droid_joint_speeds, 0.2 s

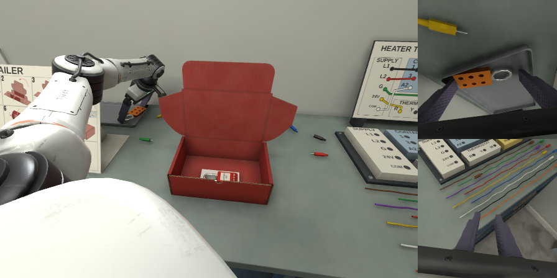R joints 113 39 -96 121 71 -83 83, 515 -130 184, 63 0 -78, 0 -100 0, 30. L joints 99 74 -121 43 71 -77 -86, 317 844 21, -28 51 -81, -88 -48 0, 128. Torso joints 361. Base. Head 52 38. Camera 123 68 443, 49 62 -61, 79 -62 0

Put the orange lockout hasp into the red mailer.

[0.00, 0.00, 0.00, 0.00, 0.00, 0.00, 0.00, 0.76, 0.00, 0.01, 0.00, 0.00, 0.00, 0.01, 0.00, 0.31, 0.000, 0.000, 0.000, 0.00, 0.00, 0.00]
